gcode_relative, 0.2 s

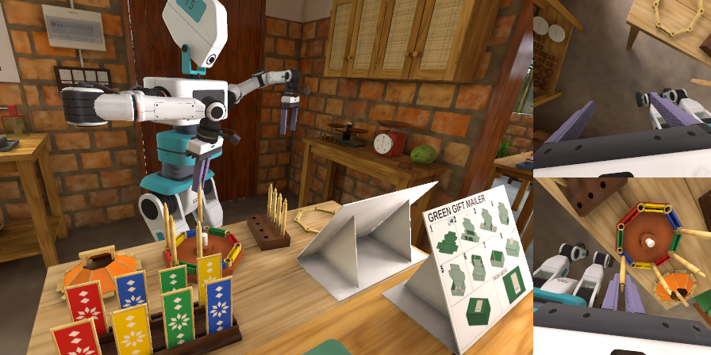R 304 -277 199, -23 -2 -97, 11 -99 0, 12. L 350 375 300, 0 0 -100, 0 -100 0, 128. Base. Camera 837 -899 538, -40 85 -35, 90 44 6

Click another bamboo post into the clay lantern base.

T1 G91 G1 X-19.6 Y-29.0 Z-4.2 A0.2 B0.0 C0.3 S0.0
